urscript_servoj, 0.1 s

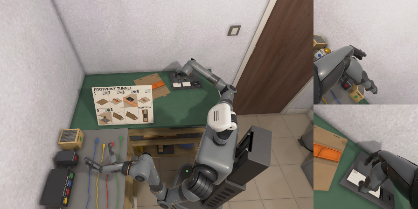R joints -15 72 34 99 -133 85 -127, 461 -589 935, 7 3 -100, 48 -88 1, 33, tips 17 12 118, 27 80 118, 6 44 74, -13 40 66. L joints 22 16 7 138 -6 -69 104, 559 304 1225, 90 -44 5, -43 -90 -5, 96, tips 17 13 122, 29 -106 123, 6 -107 125, -18 -107 121. Torso joints 570. Base. Camera 161 502 2026, 26 -56 -79, -92 -40 -2
servoj([-0.2569, 1.2531, 0.5951, 1.7269, -2.3246, 1.4832, -2.2180]) # right
rq_move(166) # right
set_thumb([0.017, 0.012, 0.118]) # right
set_index([0.027, 0.080, 0.118]) # right
set_middle([0.006, 0.044, 0.074]) # right
set_ring([-0.013, 0.040, 0.066]) # right
servoj([0.3926, 0.2754, 0.1225, 2.4155, -0.1084, -1.2111, 1.8213]) # left
rq_move(0) # left
set_thumb([0.017, 0.013, 0.122]) # left
set_index([0.029, -0.106, 0.123]) # left
set_middle([0.006, -0.107, 0.125]) # left
set_ring([-0.018, -0.107, 0.121]) # left
set_torso([0.570])
set_base([0.000, 0.000, 0.0000])

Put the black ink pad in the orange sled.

servoj([-0.4534, 1.1670, 0.7968, 1.7977, -2.3367, 1.4978, -2.2643]) # right
rq_move(187) # right
set_thumb([0.017, 0.019, 0.117]) # right
set_index([0.026, 0.074, 0.117]) # right
set_middle([0.006, 0.044, 0.071]) # right
set_ring([-0.013, 0.040, 0.063]) # right
servoj([0.3909, 0.2744, 0.1214, 2.4156, -0.1108, -1.2105, 1.8219]) # left
set_base([0.000, 0.000, -0.0002])
